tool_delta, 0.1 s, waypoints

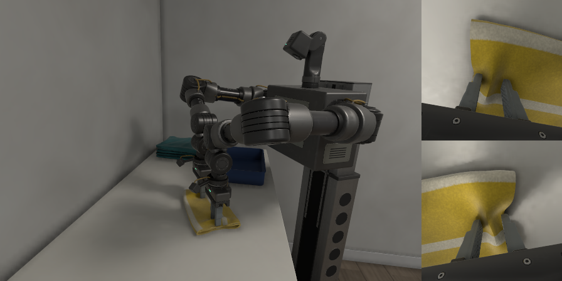R -24 481 918, 0 100 0, -32 0 95, 31. L 31 481 740, 0 100 0, -32 0 95, 31. Base. Camera 503, 1 27 96, 100 -3 0

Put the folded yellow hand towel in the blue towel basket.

R499496504500499500490 L501504502500499500490 B500500500
